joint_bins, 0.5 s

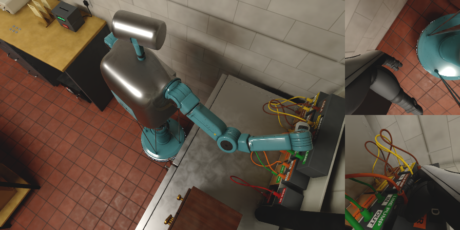R joints 2 72 60 66 66 -95 -69, 282 -759 1331, 13 -38 -92, 95 32 0, 4, tips 19 33 107, 18 59 108, 7 46 62. L joints 5 6 -33 26 17 -39 25, 93 230 658, -75 -4 -66, -65 -16 75, 96, tips 15 12 123, 21 -106 124, 4 -106 125. Torso joints 525. Base. Camera -298 -560 2282, 25 30 -92, 70 -71 -5

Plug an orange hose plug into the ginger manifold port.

132 139 114 105 137 139 118 0 128 128 128 128 128 128 128 128 128 128 128 128 129 127 127 129 255 128 128 128 128 128 128 128 128 128 128 128 128 128
